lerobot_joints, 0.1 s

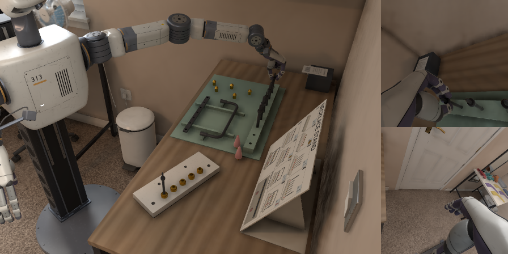R joints 91 71 -69 135 -112 102 -100, 442 -299 241, 0 0 -100, 91 -41 0, 96, tips 15 -12 123, 21 106 124, 4 106 125, -13 107 122, -28 104 102. L joints 96 74 -109 36 92 -48 16, 498 832 117, 0 0 -100, -64 -77 0, 7, tips 16 -35 125, 24 -57 125, 7 -57 126, -10 -41 62, -21 -40 56. Torso joints 636. Base. Camera 1135 -402 897, -54 57 -62, 73 68 -1
{"right_j1.pos": 91.3, "right_j2.pos": 71.1, "right_j3.pos": -69.0, "right_j4.pos": 134.6, "right_j5.pos": -111.7, "right_j6.pos": 102.5, "right_j7.pos": -99.5, "right_grip.pos": 100, "right_thumb_x.pos": 14.9, "right_thumb_y.pos": -12.0, "right_thumb_z.pos": 123.1, "right_index_x.pos": 21.1, "right_index_y.pos": 105.7, "right_index_z.pos": 124.2, "right_middle_x.pos": 4.0, "right_middle_y.pos": 106.3, "right_middle_z.pos": 125.3, "right_ring_x.pos": -12.5, "right_ring_y.pos": 106.7, "right_ring_z.pos": 121.6, "right_little_x.pos": -28.1, "right_little_y.pos": 104.4, "right_little_z.pos": 102.2, "left_j1.pos": 96.3, "left_j2.pos": 73.8, "left_j3.pos": -108.8, "left_j4.pos": 36.1, "left_j5.pos": 91.8, "left_j6.pos": -47.8, "left_j7.pos": 15.8, "left_grip.pos": 8, "left_thumb_x.pos": 15.9, "left_thumb_y.pos": -34.7, "left_thumb_z.pos": 124.7, "left_index_x.pos": 24.0, "left_index_y.pos": -56.9, "left_index_z.pos": 125.0, "left_middle_x.pos": 6.9, "left_middle_y.pos": -57.0, "left_middle_z.pos": 126.3, "left_ring_x.pos": -9.5, "left_ring_y.pos": -40.6, "left_ring_z.pos": 61.9, "left_little_x.pos": -21.2, "left_little_y.pos": -39.5, "left_little_z.pos": 56.3, "t1.pos": 635.5, "forward.pos": 0.0, "left.pos": 0.0, "turn_left.pos": 0.0}

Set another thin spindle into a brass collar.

{"right_j1.pos": 91.3, "right_j2.pos": 71.1, "right_j3.pos": -69.0, "right_j4.pos": 134.6, "right_j5.pos": -111.7, "right_j6.pos": 102.5, "right_j7.pos": -99.5, "right_grip.pos": 100, "right_thumb_x.pos": 14.9, "right_thumb_y.pos": -12.0, "right_thumb_z.pos": 123.1, "right_index_x.pos": 21.1, "right_index_y.pos": 105.6, "right_index_z.pos": 124.3, "right_middle_x.pos": 3.9, "right_middle_y.pos": 106.3, "right_middle_z.pos": 125.3, "right_ring_x.pos": -12.6, "right_ring_y.pos": 106.7, "right_ring_z.pos": 121.6, "right_little_x.pos": -28.1, "right_little_y.pos": 104.3, "right_little_z.pos": 102.2, "left_j1.pos": 97.1, "left_j2.pos": 73.9, "left_j3.pos": -108.7, "left_j4.pos": 36.2, "left_j5.pos": 91.2, "left_j6.pos": -48.5, "left_j7.pos": 15.7, "left_grip.pos": 0, "left_thumb_x.pos": 16.0, "left_thumb_y.pos": -41.7, "left_thumb_z.pos": 122.8, "left_index_x.pos": 23.7, "left_index_y.pos": -55.5, "left_index_z.pos": 124.7, "left_middle_x.pos": 6.7, "left_middle_y.pos": -53.3, "left_middle_z.pos": 125.4, "left_ring_x.pos": -9.6, "left_ring_y.pos": -40.7, "left_ring_z.pos": 61.3, "left_little_x.pos": -21.0, "left_little_y.pos": -39.5, "left_little_z.pos": 55.5, "t1.pos": 635.6, "forward.pos": 0.0, "left.pos": -0.1, "turn_left.pos": 0.0}
